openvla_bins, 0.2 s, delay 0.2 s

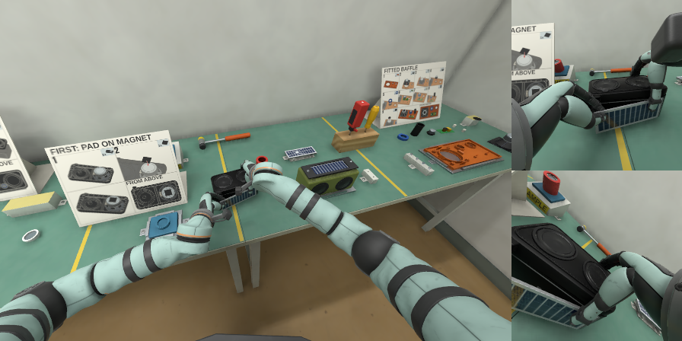R -34 31 694, -15 52 84, -27 -84 47, 81, tips 13 -14 101, 18 91 103, 4 89 105. L -109 103 629, 48 13 87, 59 68 -43, 0, tips 12 -34 104, 17 -45 104, 2 -44 105. Base. Head 2 37. Camera 566, 0 -71 -70

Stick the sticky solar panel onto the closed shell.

128 128 128 128 128 128 244 127 127 128 127 129 128 128 128 128 129 129 127 128 115 115 1 128 128 128 128 128 128 128 128 128 128 128 128 128 128
